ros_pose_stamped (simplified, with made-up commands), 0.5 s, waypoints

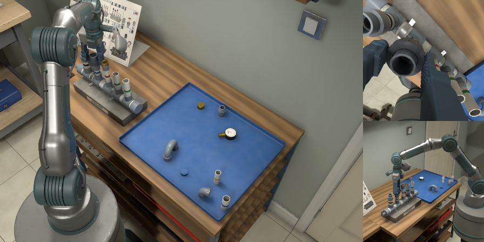R 513 381 206, 0 0 -100, 44 -90 0, 55. Base. Camera -138 -607 1209, 48 40 -78, 65 -76 1
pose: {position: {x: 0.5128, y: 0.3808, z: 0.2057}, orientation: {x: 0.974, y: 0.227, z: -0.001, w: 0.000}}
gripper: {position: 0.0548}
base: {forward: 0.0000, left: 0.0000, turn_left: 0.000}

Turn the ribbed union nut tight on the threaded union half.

pose: {position: {x: 0.5118, y: 0.3804, z: 0.1982}, orientation: {x: 0.974, y: 0.227, z: 0.001, w: -0.001}}
gripper: {position: 0.0442}
